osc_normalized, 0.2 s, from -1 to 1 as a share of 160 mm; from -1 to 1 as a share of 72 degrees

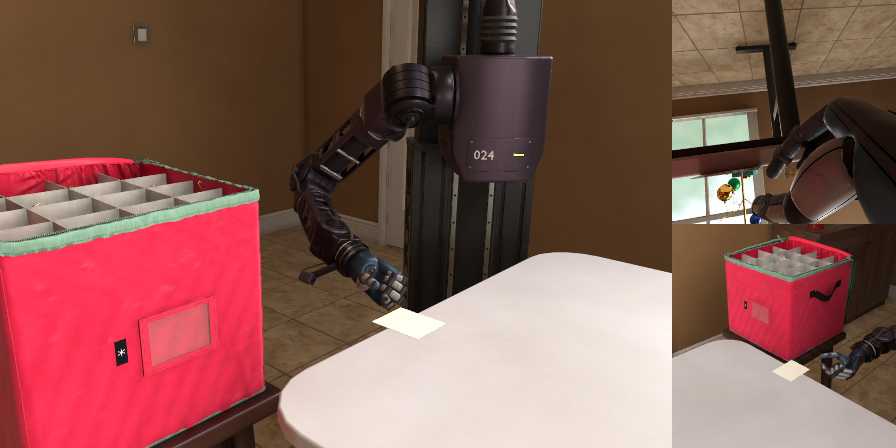R 336 -221 752, 96 14 24, 7 73 -68, 11, tips 13 13 105, 17 38 100, 5 37 62, -9 34 55, -18 33 50. Camera 1183 -312 1110, -96 1 -28, 1 100 0

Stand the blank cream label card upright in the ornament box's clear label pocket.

[0.084, -0.017, -0.032, -0.143, -0.040, -0.029, 0.72, 0.000, 0.000, 0.000, 0.000, 0.000, 0.000, 0.000, 0.000, 0.000, 0.000, 0.000, 0.000, 0.000, 0.000, 0.000]
